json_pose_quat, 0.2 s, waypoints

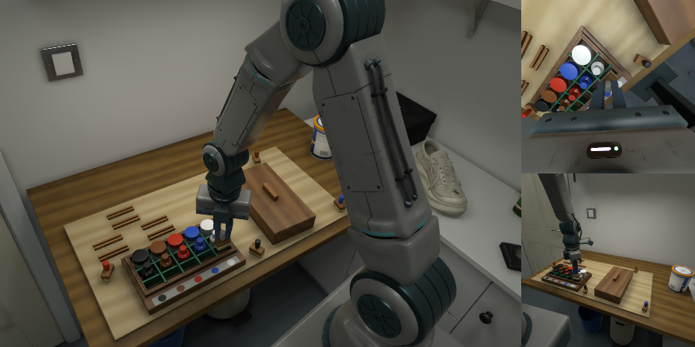R 443 14 102, 0 0 -100, -74 -68 0, 12. Base. Camera -8 389 787, 52 -55 -65, -67 -74 9
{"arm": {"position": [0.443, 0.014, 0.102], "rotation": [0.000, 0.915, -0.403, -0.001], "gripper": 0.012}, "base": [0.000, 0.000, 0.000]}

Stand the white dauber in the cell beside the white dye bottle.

{"arm": {"position": [0.443, 0.014, 0.097], "rotation": [-0.001, 0.915, -0.403, -0.001], "gripper": 0.009}}
